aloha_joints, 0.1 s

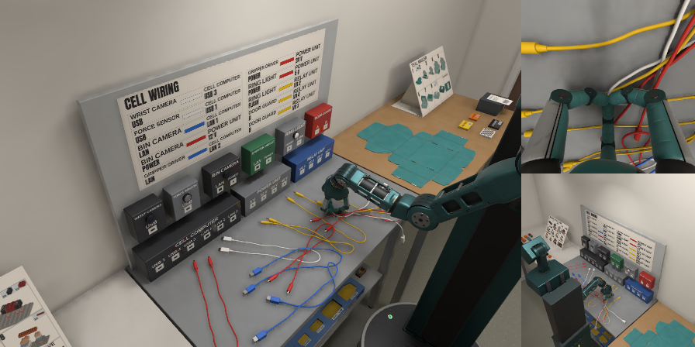R joints 89 28 72 -27 -69 -136, 43 -509 2, 0 0 -100, 64 77 0, 0, tips 0 -8 137, 8 5 138, -7 4 137. Torso joints 674. Base. Camera 1018 -64 976, -61 -50 -61, -64 77 1
[1.553, 0.486, 1.253, -0.467, -1.211, -2.381, 0.00, 0.000, -0.008, 0.137, 0.008, 0.005, 0.138, -0.007, 0.004, 0.137, 0.674, 0.000, 0.000, 0.000]

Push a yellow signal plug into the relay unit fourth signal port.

[1.553, 0.487, 1.250, -0.468, -1.209, -2.380, 0.03, 0.000, 0.006, 0.126, -0.011, -0.006, 0.120, 0.011, -0.007, 0.121, 0.674, 0.000, 0.000, 0.000]
